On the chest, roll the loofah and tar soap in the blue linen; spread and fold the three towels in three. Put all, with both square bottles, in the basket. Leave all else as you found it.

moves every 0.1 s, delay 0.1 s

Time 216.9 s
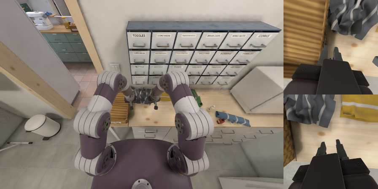C551 R517683378493597524596500528035e530568327 L472683379500597526600500499021e463568328 E500552

R493508511505487502500 L503508509504500500493
R493509512505487502500 L502508509504500500500
R493510512505487502500 L501509508504500500500
R493510512504487502500 L501510509504500499500
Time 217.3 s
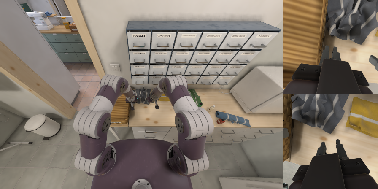C551 R513688383485595528589500546035e530574328 L474687383500595532600500499014e464574329 E500552

R493511513504487502500 L500510509505500499495
R493513514504487503500 L500511510505500500500
R492514514503487503500 L500512510504500500500
R492516515503487503500 L499514510504500500500
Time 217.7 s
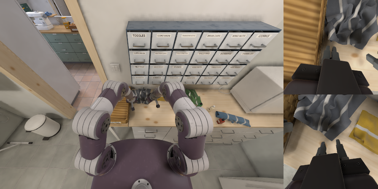C551 R510695390476593529576500565035e532587330 L474693389501592538600500499009e464583328 E500552

R493516515503488503495 L499514510504500500500
R495512511502490502500 L499511508503500500500
R496507507502494501500 L500506504502500500503
R498503503502497501500 L500503501501500500503
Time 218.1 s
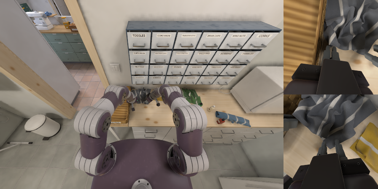C551 R507701395469591527566500575030e533597332 L473699392501591542600500499012e463591327 E500552

L500500499501500500496
hold
hold
L500499499
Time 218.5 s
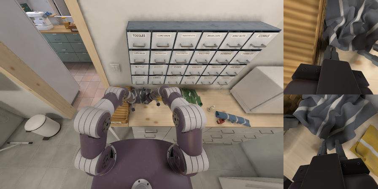C551 R507701396468591528565500576030e534598332 L474699393501590543600500499006e463591327 E500552

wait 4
L501499499
hold
hold
hold
R500500499 L500500500
R500501500 L500502502
